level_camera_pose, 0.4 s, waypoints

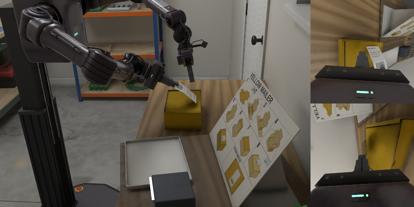R 54 565 1315, 88 47 -9, -47 88 4, 0. L 131 580 1399, 15 83 -54, -9 -53 -84, 0. Base. Camera 728, -2 44 90, 100 5 0
R514641579588547491453588504000 L533645600515583446491447416000 B500500500

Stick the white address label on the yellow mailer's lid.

R512646579588547492453588504000 L533646598515583447491447415000
